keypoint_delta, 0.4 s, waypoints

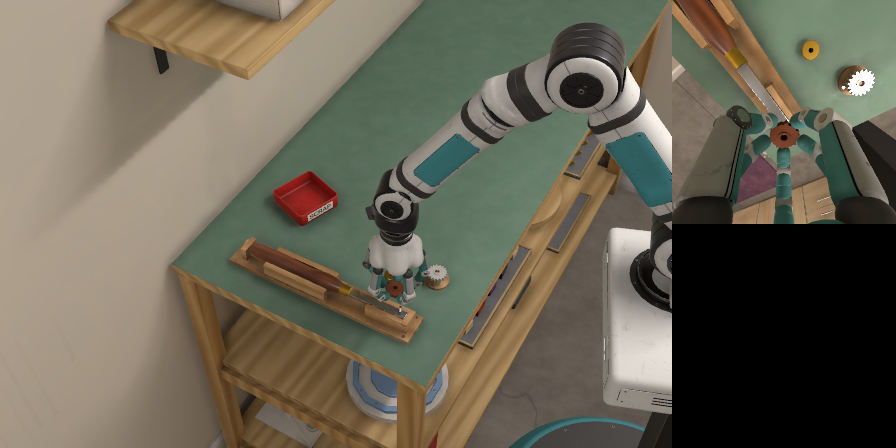R 54 1288 1046, -1 100 1, 87 1 -49, 35, tips 0 -26 146, 24 -7 146, 15 21 146, -16 21 146, -24 -8 146. Base. Camera 1393, -3 73 69, 100 5 0

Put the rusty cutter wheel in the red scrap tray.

R456496585503498502472503508t500509496i487504494m493490494r508490494l511504495 B500500500
